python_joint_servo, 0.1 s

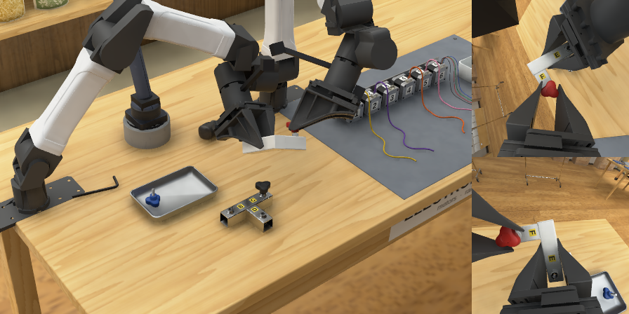R joints 76 39 77 77 152 -100, 324 61 145, 84 -31 -45, -14 -92 36, 25. L joints 10 -5 113 48 52 56, 334 118 168, 20 -66 -72, -54 54 -65, 29. Camera 1216 -700 986, -63 49 -60, 60 80 2
right.servo_j([1.331, 0.672, 1.350, 1.337, 2.658, -1.742])
right.gripper.move(0.025)
left.servo_j([0.166, -0.080, 1.973, 0.843, 0.901, 0.978])
left.gripper.move(0.029)

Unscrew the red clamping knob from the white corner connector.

right.gripper.move(0.015)
left.servo_j([0.117, -0.244, 2.266, 0.509, 0.809, 1.450])
left.gripper.move(0.026)
